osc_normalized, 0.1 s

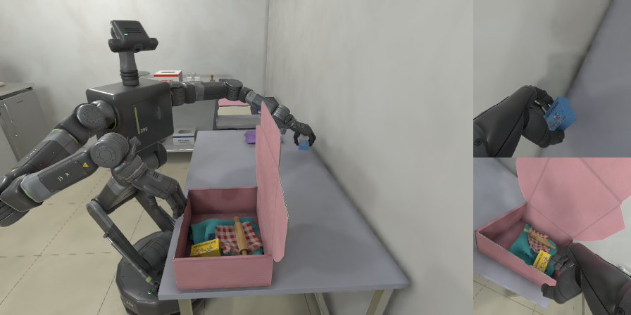R 419 -296 187, 0 1 -100, 87 49 1, 39, tips 15 20 124, 21 73 125, 4 74 125, -12 74 121, -27 76 109. L 591 558 83, 5 39 -92, -98 -17 -13, 48, tips 15 -13 125, 21 -77 126, 4 -77 125, -12 -72 122, -28 -91 109. Base. Camera 848 -692 635, -42 78 -46, 88 47 0

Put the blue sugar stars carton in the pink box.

[0.000, 0.000, 0.000, 0.000, 0.000, 0.000, 0.20, 0.000, 0.000, 0.000, 0.000, 0.000, 0.000, 0.000, 0.000, 0.000, 0.000, 0.000, 0.000, 0.000, 0.000, 0.000, -0.054, -0.110, 0.066, -0.011, 0.005, -0.014, 0.29, 0.000, 0.000, 0.000, 0.000, 0.000, 0.000, 0.000, 0.000, 0.000, 0.000, 0.000, 0.000, 0.000, 0.000, 0.000, 0.000, 0.000, 0.000]
